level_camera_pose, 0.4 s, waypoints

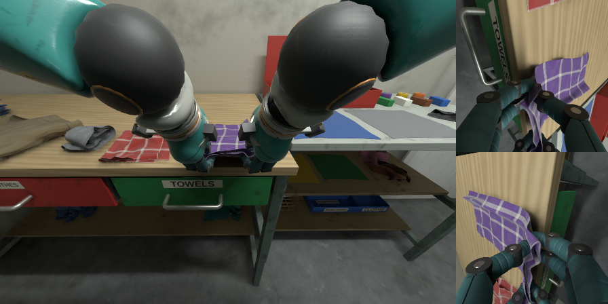R 48 195 289, -12 78 61, 14 62 -77, 0, tips 0 -8 143, 12 5 144, -12 5 145. L -47 195 289, 10 77 62, 13 -63 76, 0, tips 0 5 147, 12 -4 147, -12 -6 148. Base. Head 0 33. Camera 1056, 0 54 84, 100 0 0
R512549322488578561514562423000t500500500i500500500m500500500 L488549322510577562513437576000t500500500i500500500m500500500 B500500500 E500500

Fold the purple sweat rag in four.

R512540327488581557514558420000t500514493i500489495m500488495 L488539327511580559512440579000t500477486i500518491m500520490
